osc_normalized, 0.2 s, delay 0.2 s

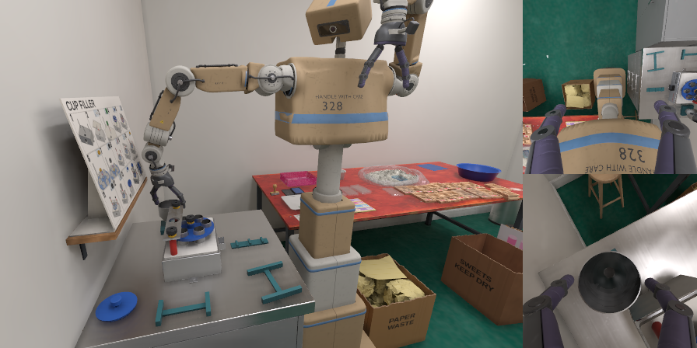R -78 -666 983, -22 13 -97, 51 86 0, 106, tips 0 -62 146, 0 60 147. L 283 -16 1440, 0 0 -100, 0 -100 0, 126, tips 0 75 146, 0 -74 147. Base. Camera 941 -549 1409, -92 24 -30, 25 97 0

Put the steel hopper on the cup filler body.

[0.000, 0.000, -0.006, 0.000, 0.000, 0.000, -0.64, 0.000, 0.019, 0.000, 0.000, -0.015, 0.003, 0.000, 0.000, 0.000, 0.000, 0.000, 0.000, -1.00, 0.000, 0.000, 0.000, 0.000, 0.000, 0.000, 0.000, 0.000, 0.000]
